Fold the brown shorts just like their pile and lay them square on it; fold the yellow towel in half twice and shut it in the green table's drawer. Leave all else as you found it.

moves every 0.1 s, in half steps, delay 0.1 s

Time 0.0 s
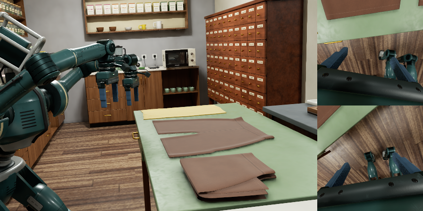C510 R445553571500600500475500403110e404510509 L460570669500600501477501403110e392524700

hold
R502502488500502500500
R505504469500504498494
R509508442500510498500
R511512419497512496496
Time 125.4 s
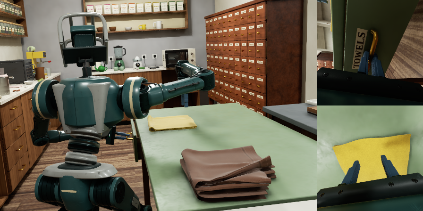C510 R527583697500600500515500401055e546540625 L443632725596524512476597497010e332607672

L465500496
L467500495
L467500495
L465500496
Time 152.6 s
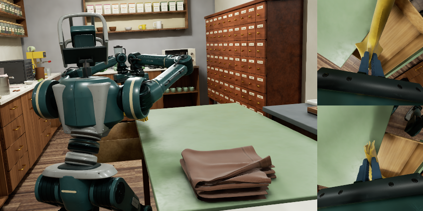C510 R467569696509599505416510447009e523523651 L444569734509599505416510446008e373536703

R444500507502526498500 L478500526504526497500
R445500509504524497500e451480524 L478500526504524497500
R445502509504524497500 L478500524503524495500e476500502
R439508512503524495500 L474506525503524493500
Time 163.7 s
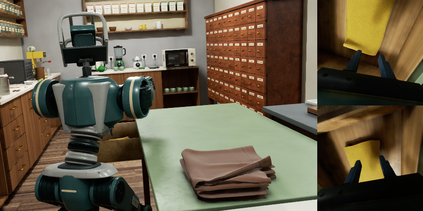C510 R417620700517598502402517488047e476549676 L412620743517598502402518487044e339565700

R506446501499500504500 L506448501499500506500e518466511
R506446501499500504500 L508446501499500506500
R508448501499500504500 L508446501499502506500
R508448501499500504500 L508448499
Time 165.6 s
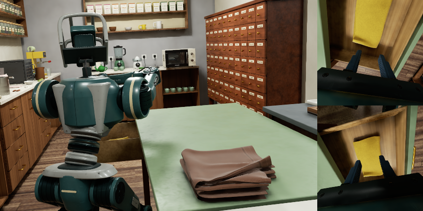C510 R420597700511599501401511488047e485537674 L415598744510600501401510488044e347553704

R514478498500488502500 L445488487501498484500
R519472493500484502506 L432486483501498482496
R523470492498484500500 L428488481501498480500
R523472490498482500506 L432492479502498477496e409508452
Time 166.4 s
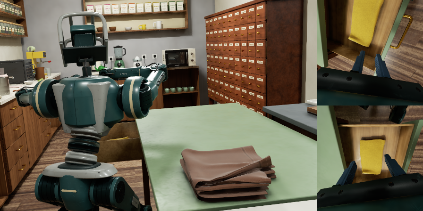C510 R429587697509600501407509465073e494533671 L389594736537593505408537485027e314557688

R532478483498476500500 L449508472502498475500
R533478480496474501506 L449516472502500473495
R537478476496474503500 L451524471500500474500
R539480476498472502506 L453530471500498474495
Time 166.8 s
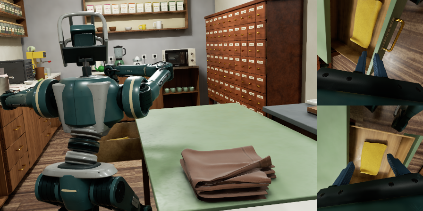C510 R436582693507600501414506449085e502531668 L378597730554584507417554485018e300558673

R538480474498472500500 L461534472501498471500
R538482474496472501505 L467538473501498471496
R538484474496472503500 L478538475500500474500
R539486476498472502505 L489534480500500474500
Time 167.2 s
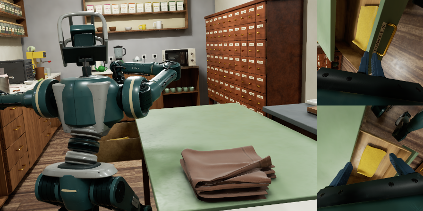C510 R444578687505600501427504432096e511531664 L370604724569572509430569485009e292555658

R537486476498472502500 L497536482502500475500
R533488477498474502500 L501536484503500479500
R520494487498484502500 L500522490502500488500
L499508496501500496503
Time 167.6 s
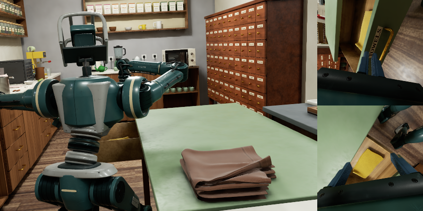C510 R451575682503600501441502419101e519532659 L369611720580560510442580486009e290554654

R500500500 L500502498500500500503
L500500498498500500503e500506498
L500500500500500500496e500508498
R500500500 Le500506500
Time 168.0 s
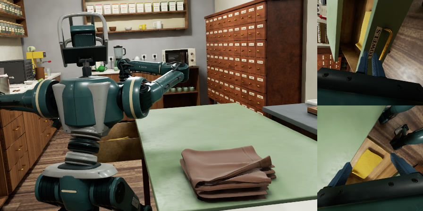C510 R451575682503600501442502419101e520533658 L369612720580559510442580486012e290554653

hold
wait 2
Le502498500
Le500498500
Le500500500
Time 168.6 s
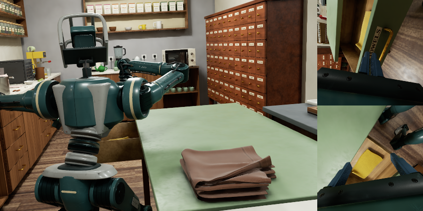C510 R451575682503600500442502419101e520533658 L369612720580559510442580486006e289555653

Le500500500
L500498500e500500500
Le500500500
Le500500500
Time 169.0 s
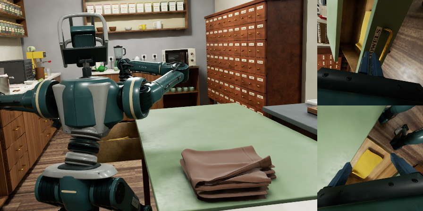C510 R451575682503600500442502419101e520533658 L369612720580559510442580486006e289555653

Le500500500
Le500500500
L498500500e500500500
Le500500500
Le500500500
Le500500500
L498500500e500500500
Le500500498
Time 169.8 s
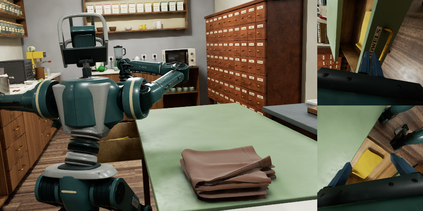C510 R451575682503600500442502419101e520533658 L369612720580559510442580486006e289555653

L498500502500498502500e500500500
Le500498500
Le500498500
Le500500500
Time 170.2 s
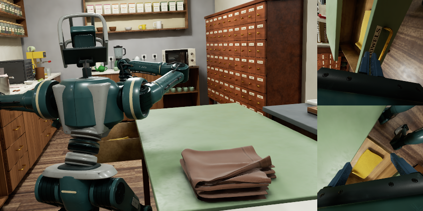C510 R451575682503600501442502419101e520533658 L369612720579560511442580486006e289555653

R507498495500494500504 L500508498501500496504e500502500
R520494487498484502500 L501522492502500488504e500504500
R531490479499476504506 L504534487503500481490
R535492476499474504500 L508540489503500479500
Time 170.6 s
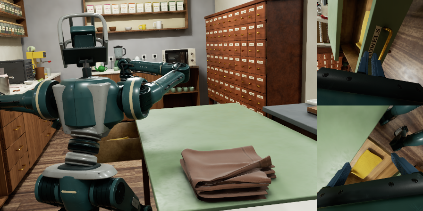C510 R452575682503600501444502417105e522533657 L369613720581558511443581487010e289555653

R533492477498472502500 L515536494504502477500
R531492477500472502500e534478470 L526532496508502474500
R527494479500474500500e534458470 L532528497510500476500e551732425
R521496482500480500500e527466479 L529534501509494478500e627812393
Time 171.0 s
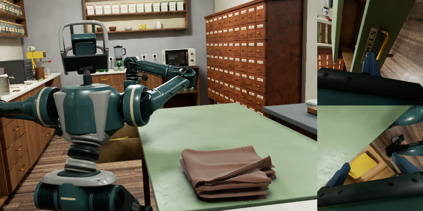C510 R459573677500600500462500408109e528537649 L372620718585552510450585485000e290565654

R513506490498486500500e517490491 L502558510503484483500e715862374
L466566516e706794382
R502500498
hold
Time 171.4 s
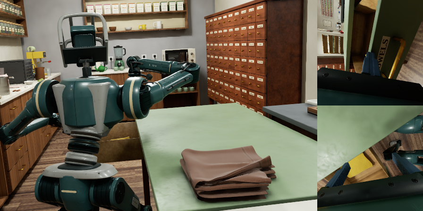C510 R463572674499600500474500403109e532533646 L385617718592539503461592498000e306602647

hold
hold
hold
hold
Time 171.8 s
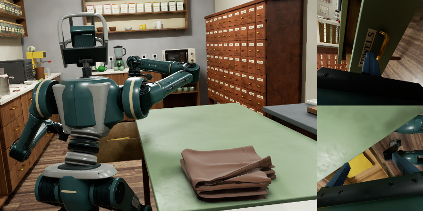C510 R463572674500600500474500403109e532533646 L379625718591541511461591488000e320616639

hold
L502496500
L502496500
hold
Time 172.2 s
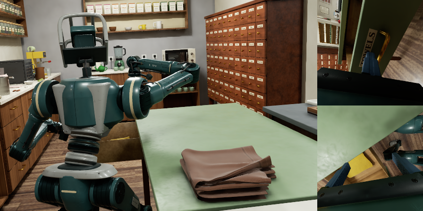C510 R463572674500600500474500403109e532533646 L379624718591541511461591488000e320616639

hold
L509500503
L517500503
L527500502
L533498503
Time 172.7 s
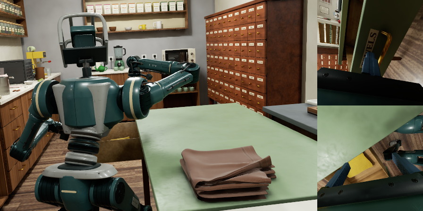C510 R463572674500600500474500403109e532533646 L381624718591541511461591488000e320616640

L537500504
L537500504
L539500504
L537500504
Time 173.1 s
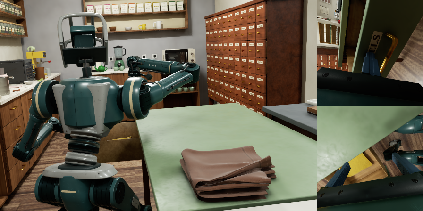C510 R463572674500600500474500403109e532533646 L388624719591541511461591488000e323617641

L537500504
L537500504
L539500506
L537500506
